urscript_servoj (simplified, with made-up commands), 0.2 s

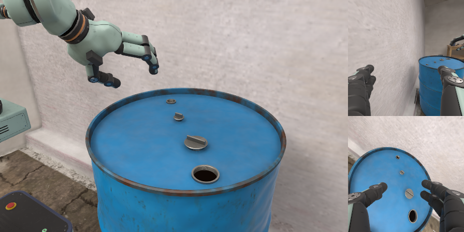R joints 42 -10 -45 116 32 67 -84, 248 -668 1081, 75 -6 -66, 36 -80 48, 84, tips 0 -59 177, 15 48 178, -15 48 178. L joints 14 20 -1 126 64 78 -85, 559 95 1110, 39 -92 -7, -92 -39 -2, 152, tips 0 92 177, 15 -91 178, -15 -91 178. Torso joints 473. Camera -238 -1104 1306, 74 49 -47, 55 -84 -1
right: servoj([0.7334, -0.1755, -0.7840, 2.0324, 0.5521, 1.1776, -1.4660])
right: rq_move(114)
right: set_thumb([0.000, -0.059, 0.177])
right: set_index([0.015, 0.048, 0.178])
right: set_middle([-0.015, 0.048, 0.178])
left: servoj([0.2374, 0.3542, -0.0184, 2.2041, 1.1129, 1.3627, -1.4915])
left: rq_move(0)
left: set_thumb([0.000, 0.092, 0.177])
left: set_index([0.015, -0.091, 0.178])
left: set_middle([-0.015, -0.091, 0.178])
set_torso([0.473])

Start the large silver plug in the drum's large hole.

right: servoj([0.7265, -0.1290, -0.6896, 1.9890, 0.5053, 1.0037, -1.3603])
right: rq_move(130)
right: set_thumb([0.000, -0.050, 0.177])
right: set_index([0.015, 0.047, 0.178])
right: set_middle([-0.015, 0.047, 0.178])
left: servoj([0.2377, 0.3546, -0.0183, 2.2035, 1.1117, 1.3637, -1.4914])
